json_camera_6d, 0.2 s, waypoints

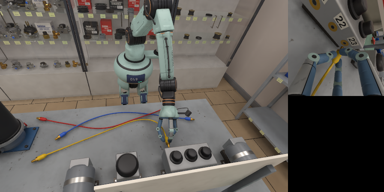R 113 194 631, -2 99 -17, -84 -11 -53, 15, tips 0 -6 144, 15 9 146, -15 17 148. Base. Camera 1480, 7 -73 -68
{"arm": {"position": [0.113, 0.194, 0.631], "rotation": [0.539, -0.130, -0.832, -0.842, -0.110, -0.528], "gripper": 0.015, "thumb": [0.000, -0.006, 0.144], "index": [0.015, 0.009, 0.146], "middle": [-0.015, 0.017, 0.148]}, "base": [0.000, 0.000, 0.000]}

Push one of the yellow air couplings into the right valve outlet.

{"arm": {"position": [0.113, 0.202, 0.624], "rotation": [0.538, -0.127, -0.833, -0.843, -0.107, -0.527], "gripper": 0.000, "thumb": [0.000, 0.005, 0.136], "index": [0.015, 0.009, 0.146], "middle": [0.002, -0.003, 0.136]}, "base": [0.000, 0.000, 0.000]}
